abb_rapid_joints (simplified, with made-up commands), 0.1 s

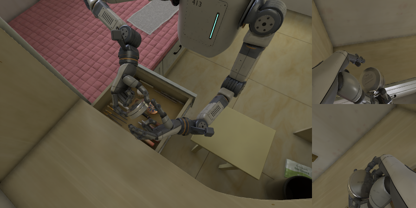R joints 90 52 -93 126 -148 48 -18, 492 -11 968, 33 89 -31, 85 -43 -32, 44, tips 15 6 121, 15 85 119, 6 45 62, -10 43 56, -22 41 51. L joints 13 8 -10 89 127 -42 12, 492 17 947, -4 -81 59, -99 9 6, 90, tips 15 3 125, 24 -102 125, 6 -101 126, -10 -40 65, -21 -39 59. Torso joints 460. Camera 596 163 1398, -31 -27 -91, -56 82 -6
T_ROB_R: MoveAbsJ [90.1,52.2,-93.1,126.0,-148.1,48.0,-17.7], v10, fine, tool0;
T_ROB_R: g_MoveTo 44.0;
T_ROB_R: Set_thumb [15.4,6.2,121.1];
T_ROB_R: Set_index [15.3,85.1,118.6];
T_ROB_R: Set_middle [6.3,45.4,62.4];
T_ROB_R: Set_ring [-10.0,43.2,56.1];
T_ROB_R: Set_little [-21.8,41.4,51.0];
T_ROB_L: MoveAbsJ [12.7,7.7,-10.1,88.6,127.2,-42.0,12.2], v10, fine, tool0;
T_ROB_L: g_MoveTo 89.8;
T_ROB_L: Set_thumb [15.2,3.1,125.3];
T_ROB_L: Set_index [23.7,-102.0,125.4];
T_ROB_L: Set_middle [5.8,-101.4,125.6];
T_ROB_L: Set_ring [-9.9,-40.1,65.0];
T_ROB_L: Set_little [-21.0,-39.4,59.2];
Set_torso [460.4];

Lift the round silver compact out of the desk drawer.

T_ROB_R: g_MoveTo 28.9;
T_ROB_R: Set_thumb [17.3,22.7,120.0];
T_ROB_R: Set_index [16.6,70.1,116.8];
T_ROB_R: Set_middle [6.3,45.0,62.7];
T_ROB_R: Set_ring [-10.1,43.5,55.9];
T_ROB_R: Set_little [-21.3,41.2,51.4];
T_ROB_L: MoveAbsJ [12.9,7.4,-11.2,89.9,126.1,-40.2,13.3], v60, fine, tool0;
T_ROB_L: g_MoveTo 93.4;
T_ROB_L: Set_thumb [15.2,7.8,124.9];
T_ROB_L: Set_index [23.7,-100.6,125.6];
T_ROB_L: Set_middle [5.9,-101.0,125.6];
T_ROB_L: Set_ring [-9.9,-40.2,66.3];
T_ROB_L: Set_little [-20.6,-38.8,59.6];
